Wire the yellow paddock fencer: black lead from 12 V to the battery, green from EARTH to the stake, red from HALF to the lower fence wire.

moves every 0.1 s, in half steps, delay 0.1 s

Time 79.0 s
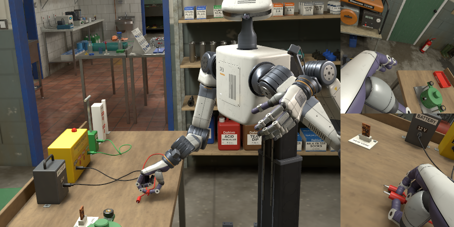C517 R472687618482591464402485511001t518535606i518557608m507545563r490542556l478542551e524668712 L557588524416552512507489599096t515512623i521394624m504394625r487393622l472396602e642630561

R442448560491546471500t501514492i504485489r500501500e464488483
R441462562487548472500t501517490i504482487e480492480
R445470559484550473500t502520487i505480484e494496475
R446478559482552474500t501518489i504481486m500501499r500501499e497498473
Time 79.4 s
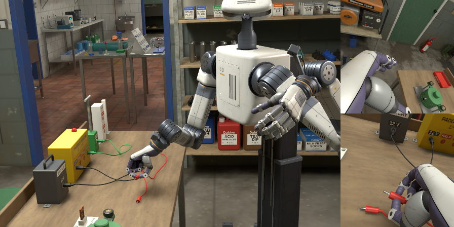C517 R462677629487592463408503538001t518535606i518557608m507545563r490543556l478542551e518666709 L557588524416552512507489599096t515512623i521394624m504394625r487393622l472396602e642630561

R449484558481552476500t501514492i504484489l500500499e499498474
R451488559479552477500t500512493i503487491e502498477
R453490558476552478500e503498480
R453494558473552481500l500500501
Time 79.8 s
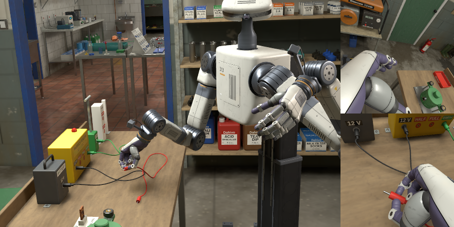C517 R452673640488588455428524565002t518535606i518557608m507546562r490544555l478542550e518665704 L557588524416552512507489599096t515512623i521394624m504394625r487393622l472396602e642630561

R455498560472552483500e498498495
R455502560471550487500t501514492i503484489m500500501e487498517
R456506563471550492500t501516491i504483488e480498537
R456510563469552493500t501512494i503486491e483498547
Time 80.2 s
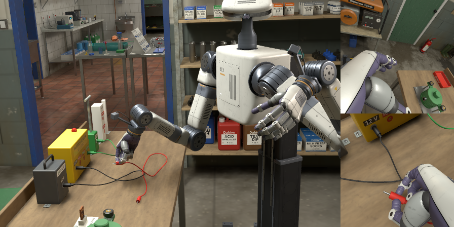C517 R443672651481580444457544579002t518535606i519557608m507546562r490544555l478542551e518665703 L557588524416552512507489599096t515512623i521394624m504394625r487393622l472396602e642630561

R455514565468552495500e490498552
R454518566469550497500e494498557
R452522568470550502500e499500561
R449524569471548504500e501500556
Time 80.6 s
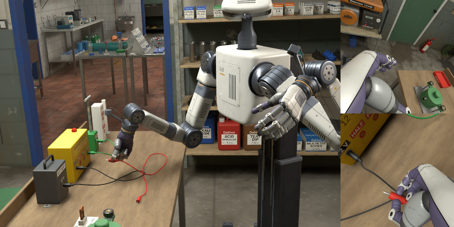C517 R433674663463569438486562577002t518534606i518557608m507546563r490544555l478542551e515665713 L557588524416552512507489599096t515512623i521394624m504394625r487393622l472396602e642630561

R444526565473542505500e505500538
R443526556479532505500e503500516
R444522541486520503500t501513493i503486490e492496505
R454516528t501516491i504483488
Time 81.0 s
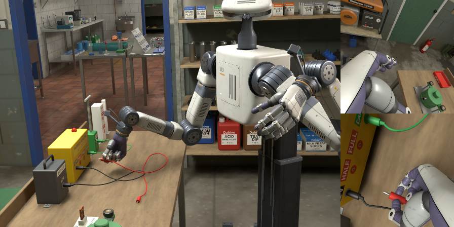C517 R422678675444557439504575566002t518534606i518557608m507546563r490544555l478542551e516665721 L557588524416552512507489599096t515512623i521394624m504394625r487393622l472396602e642630561

R472508513t501514492i503485489m500500499
R490504505t501512494i503486491
hold
hold
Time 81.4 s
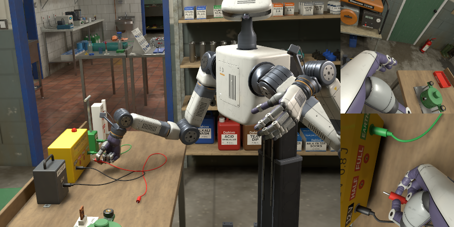C517 R416681679441555440506577564002t518534606i519557608m507546562r490544555l478542551e513664721 L557588524416552512507489599096t515512623i521394624m504394625r487393622l472396602e642630561

R489502500499494496500
R476506502500488489500
R466506505498482482500
R466506507499480480500
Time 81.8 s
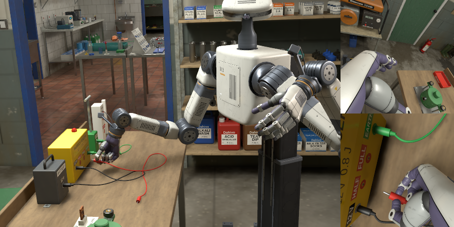C517 R414681679445556438506577564002t518534606i518557608m507546562r490544555l478542551e511663721 L557588524416552512507489599096t515512623i521394624m504394625r487393622l472396602e642630561

R468504505498480482500
R470502506499482485500
R473502503500488489500
R473502503500494494500
